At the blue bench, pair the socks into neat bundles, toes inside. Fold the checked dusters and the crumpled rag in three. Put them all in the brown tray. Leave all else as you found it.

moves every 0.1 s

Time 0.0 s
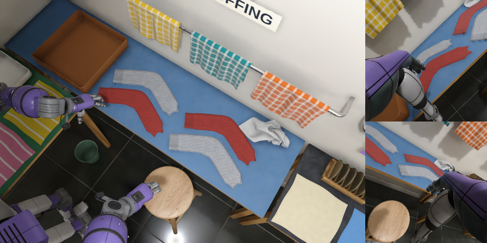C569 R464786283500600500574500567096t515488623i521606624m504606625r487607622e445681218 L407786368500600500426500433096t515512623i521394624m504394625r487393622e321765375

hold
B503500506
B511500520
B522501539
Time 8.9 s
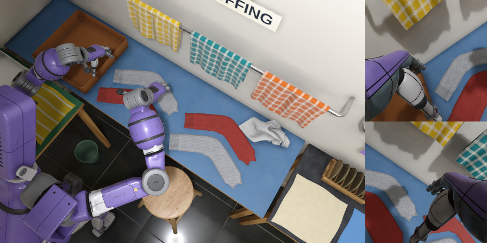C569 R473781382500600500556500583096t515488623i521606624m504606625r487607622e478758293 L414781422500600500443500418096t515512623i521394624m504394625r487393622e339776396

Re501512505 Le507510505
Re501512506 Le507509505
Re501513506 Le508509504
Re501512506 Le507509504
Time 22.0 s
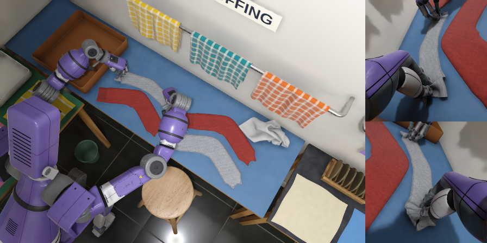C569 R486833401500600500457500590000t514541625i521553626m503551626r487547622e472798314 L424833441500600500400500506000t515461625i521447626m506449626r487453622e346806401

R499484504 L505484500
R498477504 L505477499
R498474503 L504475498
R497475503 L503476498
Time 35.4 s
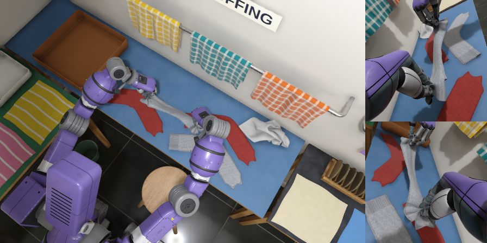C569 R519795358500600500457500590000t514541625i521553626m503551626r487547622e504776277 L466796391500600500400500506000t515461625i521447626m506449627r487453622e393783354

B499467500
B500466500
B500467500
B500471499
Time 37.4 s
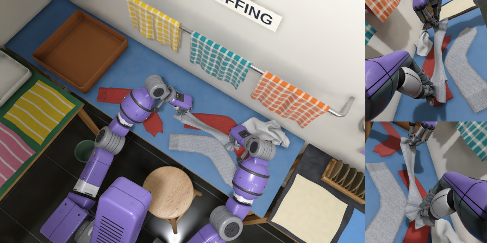C569 R556796339500600500458500591000t514541625i521553626m503551626r487547622e540776258 L502796373500600500400500506000t515461625i522447626m506449627r487453622e430783336

hold
hold
hold
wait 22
R504500499 L504500499
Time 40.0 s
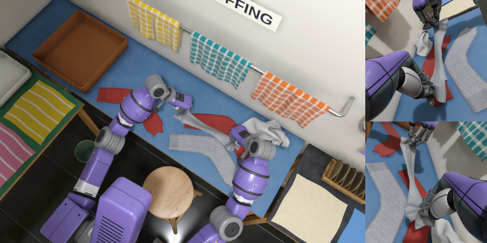C569 R556796339500600500458500591000t514541625i521553626m503551626r487547622e540776258 L502796373500600500400500506000t515461625i522447626m506449627r487453622e430783336

R509501497 L509501497
R514502496 L514502495
R516503495 L517503494
R515504495 L517505494
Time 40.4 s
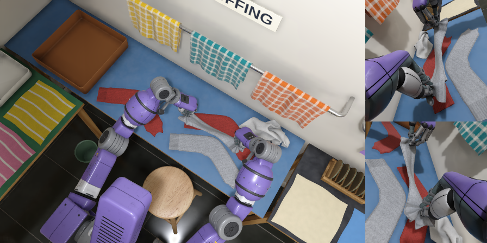C569 R561796338500600500458500591000t514541625i521553626m503551626r487547622e539774259 L507796371500600500400500506000t515461625i522447626m506449627r487453622e433782334

R514505495 L515506495
R513507496 L512507495
R511508496 L511507495
R508508497 L509508496
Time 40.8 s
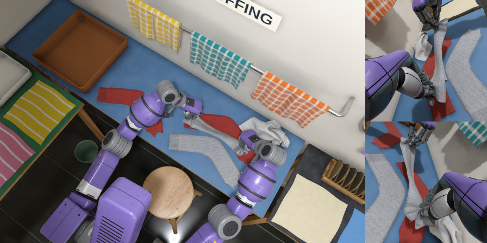C569 R566799335500600500458500591000t514541625i521553626m503551626r487547622e538773259 L513799369500600500400500506000t515461625i522447626m506449627r487453622e437782333

R507508497 L507509497
R504509498500499500500 L504509498
R502510499 L502510499
R500511499 L500511499
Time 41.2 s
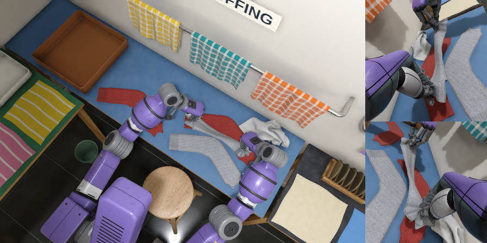C569 R568803335500600500457500590000t514541625i521553626m503551626r487547622e539775259 L515803368500600500400500506000t515461625i522447626m506449627r487453622e438785333

R499513499 L499514499
R499515498 L499514498
R498514498 L498514498
R498513496 L497513497
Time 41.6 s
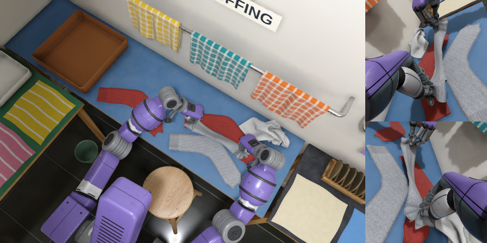C569 R567808334500600500457500590000t514541625i521553626m503551626r487547622e543781255 L514808367500600501400500506000t515461625i522447626m506449627r487453622e435790334

R497512495 L497512495
R497512494 L496512494
R495511493 L495511493
R495511492 L495511493
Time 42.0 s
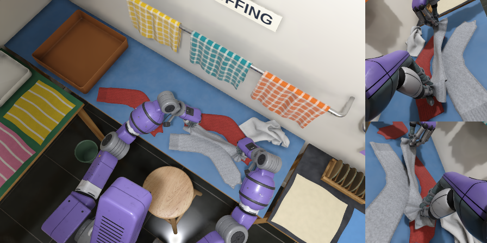C569 R566813332500600500457500590000t514541625i521553626m503551626r487547622e547788251 L512813365500600501400500506000t515461625i522447626m506449627r487453622e432796334

R495511492 L495511492499500500500
R494511492 L494511492
R494510492 L494510491
R495511492e506510485 L494510492
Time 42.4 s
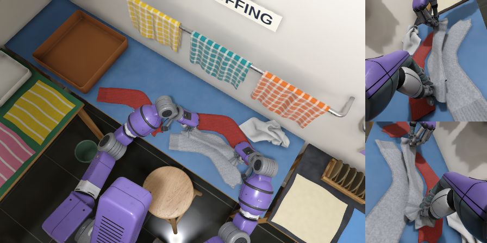C569 R563818328500600500457500590000t514541625i521553626m503551626r487547622e549794245 L510818361500600500400500506000t515461625i522447626m506449627r487453622e428801335

R495511492 L495511492
R495510492 L495511493
R494510492 L495510492
R495510492 L495510492
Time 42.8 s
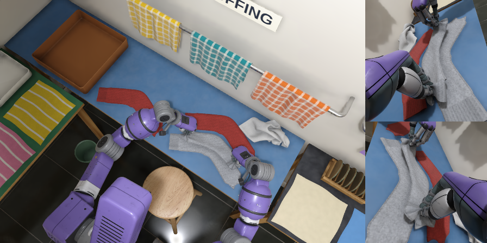C569 R561822325500600500457500590000t514541625i521553626m503551626r487547622e552798240 L508822358500600500400500506000t515461625i522447626m506449627r487453622e424806335

R495511492 L495510492e489508501
R495510492 L494510493
R494510492 L494510492
R494509491 L494509491
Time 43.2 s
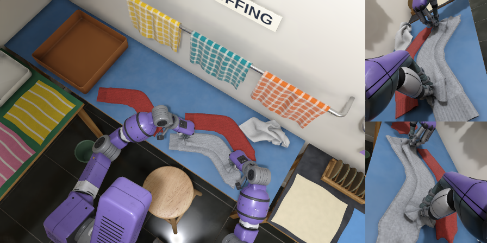C569 R559827321500600500457500590000t514541625i521553626m503551626r487547622e553802235 L505827355500600500400500506000t515461625i522447626m506449627r487453622e420810335

R494509492 L494509492
R495509492 L495508492
R496508493 L496508493
R496506494 L496506495
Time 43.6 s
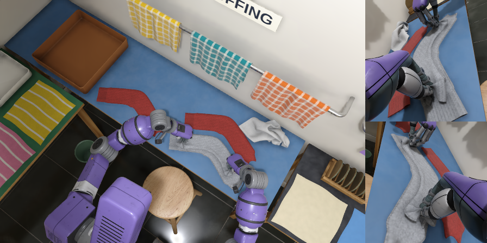C569 R557830318500600500457500590000t514541625i521553626m503551626r487547622e554805231 L503830352500600500400500506000t515461625i522447626m506449627r487453622e417813335

R497505495 L497505496
L498503497
hold
hold
hold
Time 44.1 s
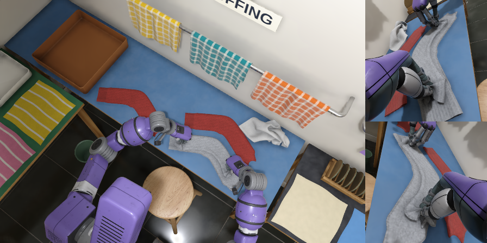C569 R556831317500600500457500590000t514541625i521553626m503551626r487547622e554805229 L503831351500600500400500506000t515461625i522447626m506449627r487453622e416815335

R500500498 L498500500
R500501495 L497500500
R500501493 L496501500
R500501493 L495501500
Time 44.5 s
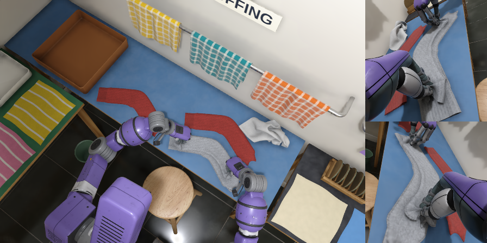C569 R556831315500600500457500590000t514541625i521553626m503551626r487547622e554806227 L501831351500600500400500506000t515461625i522447626m506449627r487453622e415815335

R500501493 L495501500
R500501493 L495501500
R500501493 L496501500
R500501494 L496501500
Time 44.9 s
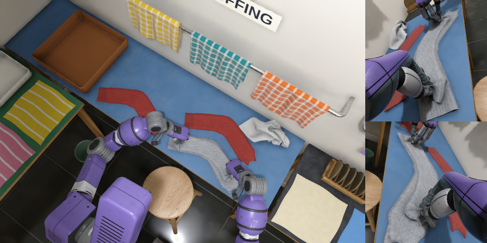C569 R556831313500600500457500590000t514541625i521553626m503551626r487547622e555806224 L500831351500600500400500506000t515461625i522447626m506449627r487453622e413815335

hold
R500500499
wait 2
R501500499t506535481i498478489m502490494r500502500 L499500500t504464481i497522489m499512493r500498500
R501500498t503515492i499495497m501503498r499512502 L498500500t502483492i499503498m498499497r500492500
R501500498t501488499i500514500m500518500r499522501 L498500500t500511499i499484500m498483499r498474502
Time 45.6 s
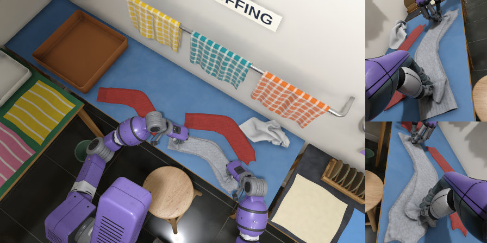C569 R556832312500600500457500590000t514541624i521554626m502552625r487550622e555806223 L499831351500600500400500506000t515460625i522446626m506448626r487450622e412816335

R501500498t501476500i500522499m501521500r500524501 L498500500t499523500i499478499m498478500r499474500
R502500498t501472501i500523499m502518500r501515499 L498500500t500527500i499478498m499481499r501481499
R501500498t500482501i500514499m501512500r501509499 L498500500t500516500i500488499m499488499r501491498
R501500498t500495500i500504500m501506500r501505499 L498500500t500505500
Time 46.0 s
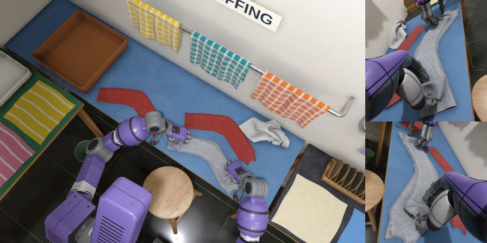C569 R557832311500600500457500590044t515517624i521577625m504574625r487573622e555806223 L498831351500600500400500506044t515483624i521423625m504425625r487425622e411816335

R501500498 L498500500m500498500
R501500498r500502500 L498500500t500499500i500501500
R501500498 L498500500
R501500498 L498500501
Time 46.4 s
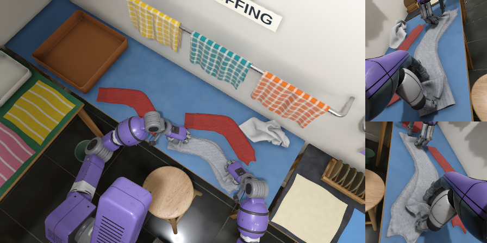C569 R557832310500600500457500590045t515517624i521577625m504577625r488577622e555807222 L497831351500600500400500506045t515483624i521424625m504423625r487423621e411816335

R501500498 L498500501
R501500498 L498500500
R502500498 L498500500
L498500500
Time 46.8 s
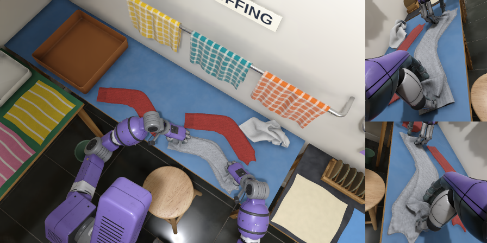C569 R558831309500600500457500590045t515517624i521577625m504577625r488577622e556806221 L496831351500600500400500506044t515483624i521424625m504423625r487423621e410816335

R501500498
L499500500
hold
hold
hold
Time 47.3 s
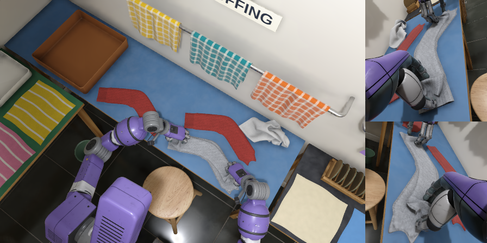C569 R558831309500600500457500590045t515517624i521577625m504577625r488577622e556806221 L496831351500600500400500506044t515483624i521424625m504423625r487423621e410816335

R498500498
R495500495e502497492
R494500494
R494499494
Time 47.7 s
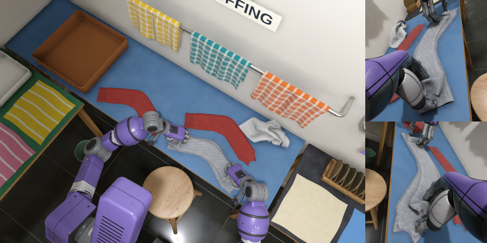C569 R556831307500600500457500590045t515517624i521577625m504577625r488577622e556806218 L496831351500600500400500506044t515483624i521424625m504423625r487423621e410816335

hold
hold
hold
hold
R499501500
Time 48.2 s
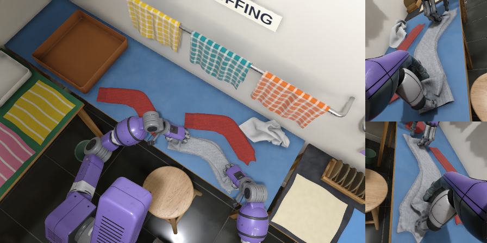C569 R555831306500600500457500590045t515517624i521577625m504577625r488577622e556806217 L496831351500600500400500506044t515483624i521424625m504423625r487423621e410816335

R499502500
R500504500
R501504500
R500504500
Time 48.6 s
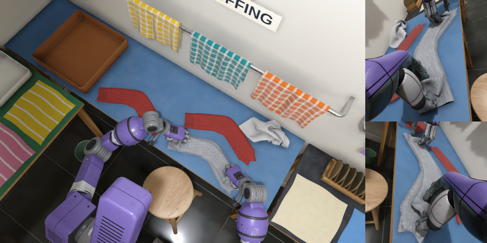C569 R555833306500600500457500590045t515517624i521577625m504577625r488577622e556806217 L496831351500600500400500506044t515483624i521424625m504423625r487423621e410816335

R500503500
R500504500
hold
Rm499500500
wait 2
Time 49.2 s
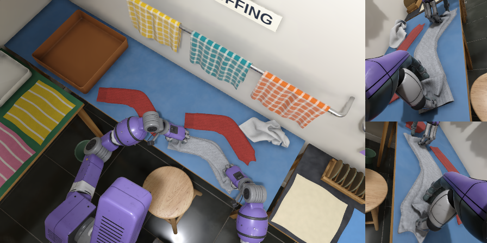C569 R555833306500600500457499590044t515517624i521576625m504576625r488577622e556807217 L496831351500600500400500506044t515483624i521424625m504423625r487423621e410816335

Rt500505500i500496500m500496501r500495500
R500503501i500495500
R499504502t500505500i500495500m500496500r500495500
R499504503t500504500i500495500m500495500r500494500
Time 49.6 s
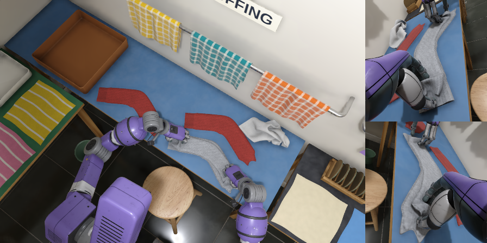C569 R555833307500600501457499590035t515522624i521572625m504572625r488572622e556807217 L496831351500600500400500506044t515483624i521424625m504423625r487423621e410816335

R499504503t500504500i500495500m500495500
R499504503t500504500i500495500m500496500r500494500
R499504502t500504500i500495500m500496500r500494500
R499504502t500505500i500495500m500496500r500494500
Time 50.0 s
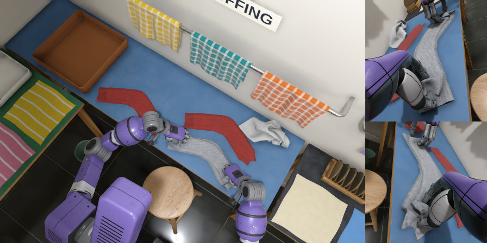C569 R554833308500600501457499590026t515526625i521567625m504567625r488564622e556807219 L496831351500600500400500506044t515483624i521424625m504423625r487423621e410816335

R499504502t500505500i500495500m500496501r500494500
R499504502t500505500i500495500m500496501r500494500
R500504502t500505500i500495500m500496500r500494500
R499504503t500505500i500495500m500495500r500494500
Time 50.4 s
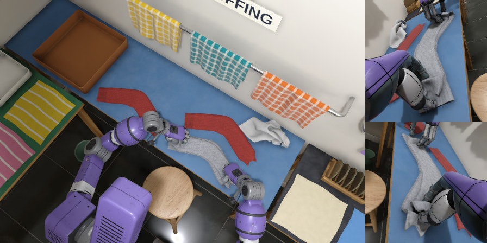C569 R554833310500600501457499590015t516531625i521561626m504561625r488557622e556807220 L496831351500600500400500506044t515483624i521424625m504423625r487423621e410816335

R499504503t499505500i500495500m500495500r500494500
R500504502t499506500i500495500r500494499
R500504502t500506499i500495500m500496500r500494499
R499504502t500507499i500495500m500495500r500494500
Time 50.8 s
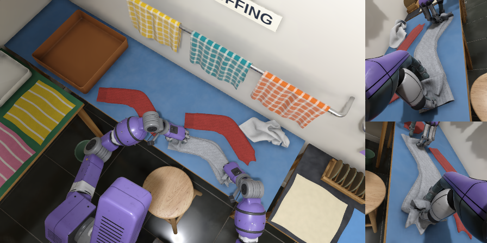C569 R553833311500600500457499590005t515536625i521555626m504556625r487550622e555807221 L496831351500600500400500506044t515483624i521424625m504423625r487423621e410816335

R499504502t500507499i500494499r500496500
R500504501i500494499m500495500
Rt500502499i500494499m500495500
Ri500499500m500495500
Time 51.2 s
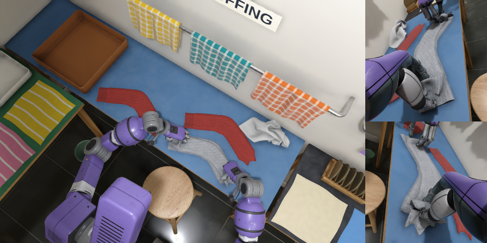C569 R553833311500600500457500590002t515535625i521552626m504552626r487547622e555807222 L496831351500600500400500506044t515483624i521424625m504423625r487423621e410816335

Rm500494500
Rt501517495i499493497m501497498
Rt503531488i499484493m501494496
Rt505542478i498477488m501491493
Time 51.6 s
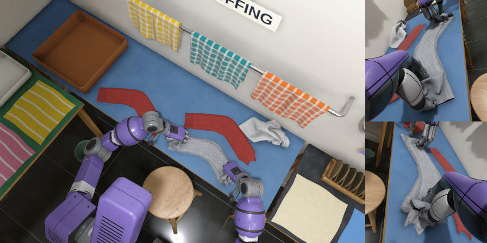C569 R553833311500600500457500590000t516537625i525550625m504551626r487547622e555807222 L496831351500600500400500506044t515483624i521424625m504423625r487423621e410816335

Ri496478489
Ri493481490
Rt506540479i496479489
Ri497478489
hold
R500501501498500499500 L500498501
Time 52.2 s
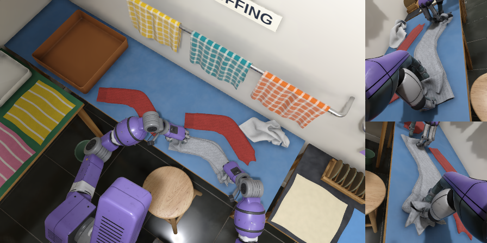C569 R553833311500600500457500590000t514538625i521552626m502551625r487547622e555807222 L496831351500600500400500506044t515483624i521424625m504423625r487423621e410816335

R499497503497499497500 L499495500
R498493505495497496500 L498492500
R497489506494496495500 L498491500
R496487506494496495500t506539479i498476488m503488494 L497490501
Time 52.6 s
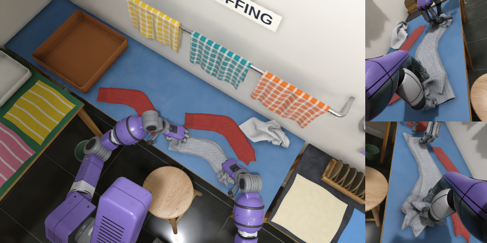C569 R553831312504600495454506589000t514539624i521552626m502552625r487547622e555804227 L495829351500600500400500506044t515483624i521424625m504423625r487423621e410815336

R495487506494497495500 L497491500
R495488506494497494500 L497492500
R495489507494496494500 L497494500
R493489507494495494500 L496495501
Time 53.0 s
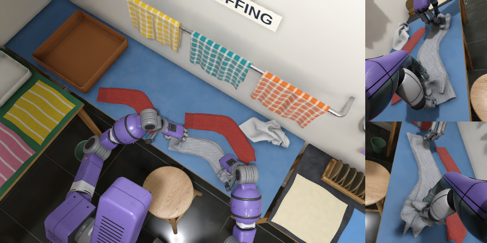C569 R551825315513598486450519585000t514539624i521552626m503552625r487547622e553799235 L494825351500600500400500506044t515483624i521424625m504423625r487423621e409813336

R493490507494496494500 L496496501
R492490508495496493500 L496495501
R492490508495496494500 L496495502
R491491509495495494500 L495496502
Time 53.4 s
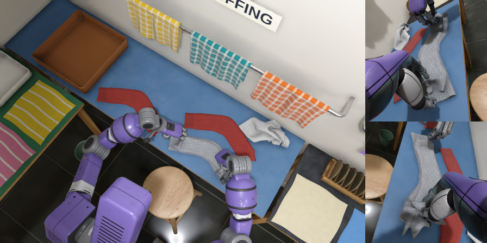C569 R548821318523595479447530580000t514539624i521552626m503552625r487547622e551795242 L492823352500600500400500506044t515483624i521424625m504423625r487423621e408812337

R491492509495495494500 L495497502
R491494509495495494500 L495497501
R491495509495496494500 L495497501
R491498509495496493500 L495498501
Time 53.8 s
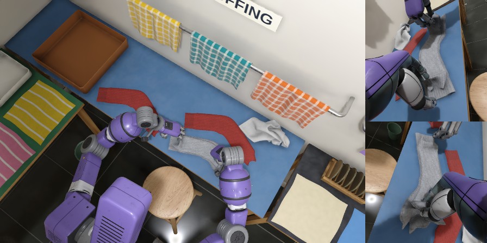C569 R545818321532591474445540573000t514539624i521552626m503552625r487547622e547791250 L490822352500600500400500506044t515483624i521424625m504423625r487423621e407812337

R491499509496496493500 L495498501
R491501509496496493500 L495498501
R490501509496496493500 L495498501
R490502509496496493500 L495499501
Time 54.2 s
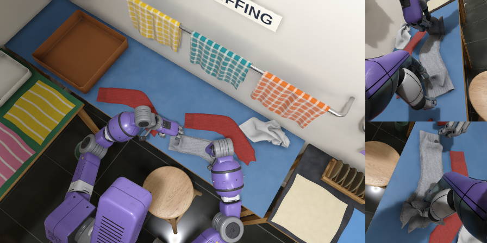C569 R541818325542586471446550568000t514539624i521552626m503552626r487547622e543788256 L488821353500600500400500506044t515483624i521424625m504423625r487423621e405812337

R489501509496496493500 L495499501
R489502510496497492500 L495499501
R489502510496496492500 L495499501
R490503509496496493500 L495499500
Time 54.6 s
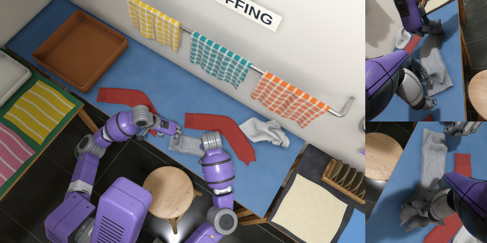C569 R538819328552580469448558562000t514539624i521552626m503552626r487547622e537786262 L486821353500600500400500506044t515483624i521424625m504423625r487423621e404812337

R490503509496497493500e487493511 L495499500
R489505509497497493500e487490513 L495500501
R489507510497497493500e486491513 L495501501
R489510510496497493500e484496513 L495501501
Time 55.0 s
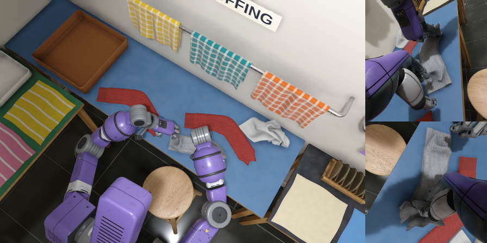C569 R533820332562571467452568556000t514540624i521552626m503552626r487547622e532783267 L484821353500600500400500506044t515483624i521424625m504423625r487423621e402812337

R489513509496497492500 L495500501
R490514508497497493500 L496499501
R491514508497498494500 L496500500
R493511507498499495500 L497500500
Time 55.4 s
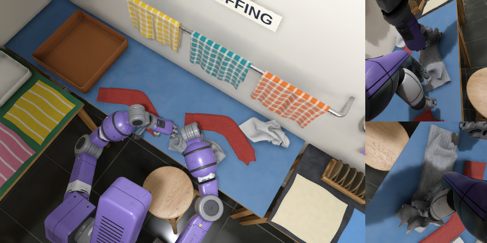C569 R530826336570563466457575550000t514540624i521552626m503552626r487547622e525784273 L482821354500600500400500506044t515483624i521424625m504423625r487423621e400812337

R494508505498499496500 L497500501
R497505502
hold
hold
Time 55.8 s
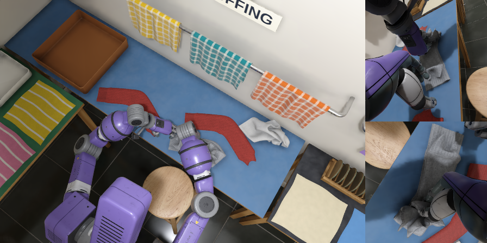C569 R528828337572560465459577548000t514540624i521552626m503552625r487547622e522785274 L481821354500600500400500506044t515483624i521424625m504423625r487423621e400812337

hold
hold
R500498501t505534482i498479490m502490494r500502500
R499496501500499500500t503516493i500494496m501501498r500508500
R498495501t501493499i500511499m501512499r499518501
